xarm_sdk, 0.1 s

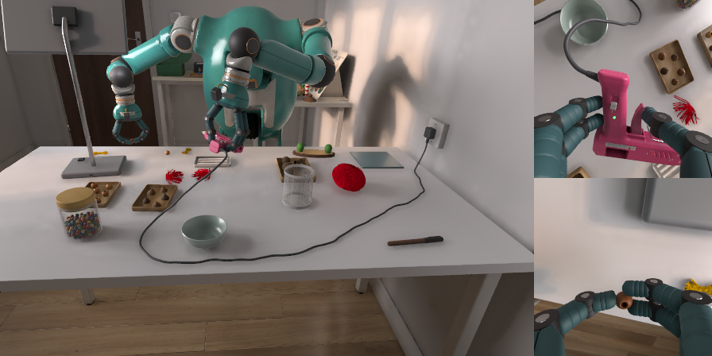R 249 -419 34, 0 0 -100, 39 -92 0, 7, tips 0 -15 130, 12 8 130, -12 12 131. L 601 -47 176, 13 -23 -96, -49 -86 14, 41, tips 0 29 145, 12 -29 146, -12 -29 147. Base. Camera 1375 54 452, -90 2 -43, 0 100 3
right.set_servo_cartesian([249.5, -418.9, 34.4, -179.9, -0.2, 22.8])
right.set_gripper_position(49)
right.move_thumb(0.0, -14.8, 129.5)
right.move_index(11.5, 7.6, 130.0)
right.move_middle(-11.5, 11.7, 130.9)
left.set_servo_cartesian([600.7, -47.1, 176.2, 171.7, -12.9, -28.1])
left.set_gripper_position(277)
left.move_thumb(0.0, 29.2, 145.2)
left.move_index(11.5, -29.3, 146.4)
left.move_middle(-11.5, -28.8, 146.5)
base.move(0.0, 0.0, 0.0)

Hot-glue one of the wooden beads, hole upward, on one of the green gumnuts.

right.set_servo_cartesian([249.5, -418.9, 43.4, -179.8, -0.1, 22.8])
right.set_gripper_position(0)
right.move_thumb(0.0, -11.2, 127.8)
right.move_index(11.5, 5.7, 129.3)
right.move_middle(-11.5, 7.0, 128.4)
left.set_servo_cartesian([600.6, -47.1, 176.6, 171.6, -12.9, -28.1])
left.set_gripper_position(179)
left.move_thumb(0.0, 20.3, 142.8)
left.move_index(11.5, -22.8, 145.4)
left.move_middle(-11.5, -21.4, 144.9)
base.move(0.0, -0.1, 0.0)
